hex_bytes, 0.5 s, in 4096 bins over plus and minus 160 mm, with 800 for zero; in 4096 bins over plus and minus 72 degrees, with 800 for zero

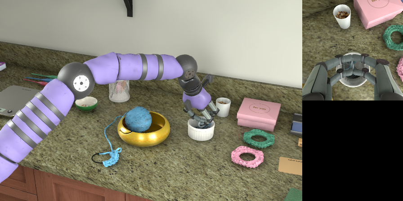R 181 732 1285, 32 88 34, 72 0 -69, 0, tips 18 -6 131, 18 5 131, -18 7 131, -18 -7 130. Camera 790, 0 46 89, 100 0 0

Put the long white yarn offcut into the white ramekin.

7F4803802800800800CED8006D984080097384C8009448488006CC84B
